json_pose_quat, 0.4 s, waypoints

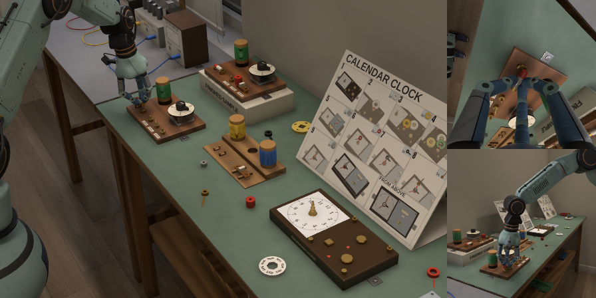R 471 360 56, 14 0 -99, 99 -1 14, 6, tips 0 -16 147, 7 5 146, -6 5 147. Camera -102 -1228 979, 38 74 -56, 87 -50 -6
{"arm": {"position": [0.471, 0.360, 0.056], "rotation": [0.051, 0.708, 0.702, 0.050], "gripper": 0.006, "thumb": [0.000, -0.016, 0.147], "index": [0.007, 0.005, 0.146], "middle": [-0.006, 0.005, 0.147]}}

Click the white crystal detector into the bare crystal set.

{"arm": {"position": [0.471, 0.359, 0.052], "rotation": [0.051, 0.712, 0.699, 0.051], "gripper": 0.000, "thumb": [0.000, -0.010, 0.144], "index": [0.002, 0.001, 0.144], "middle": [0.001, 0.000, 0.142]}}
